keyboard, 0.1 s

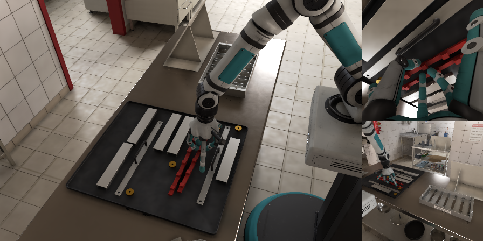R 42 894 794, -6 100 3, -93 -7 35, 23, tips 0 -20 147, 113 -36 129, 11 16 146, -12 16 147, -113 -36 129. Base. Camera 933, -3 69 72, 100 4 0

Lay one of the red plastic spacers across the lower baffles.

> a2 e1 x1
